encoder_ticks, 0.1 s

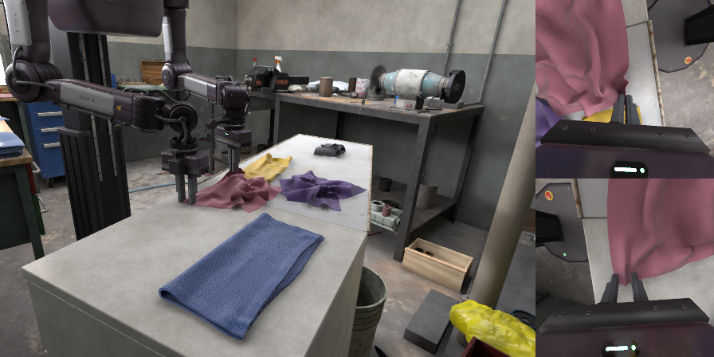R joints -6 5 -18 90 -22 -82 -54, 387 -110 814, 1 0 -100, 100 7 1, 22. L joints -4 3 -17 93 -28 -87 -64, 394 100 842, 0 0 -100, -95 32 0, 3. Torso joints 885. Base. Camera 917 -719 1160, -42 84 -34, 89 46 4
1984,2104,1844,3073,1796,1112,1436,22,1997,2082,1856,3106,1730,1056,1320,3,885,0,0,2048

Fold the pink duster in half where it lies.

1986,2106,1840,3066,1798,1115,1437,20,1998,2082,1856,3106,1730,1055,1320,5,885,0,0,2048
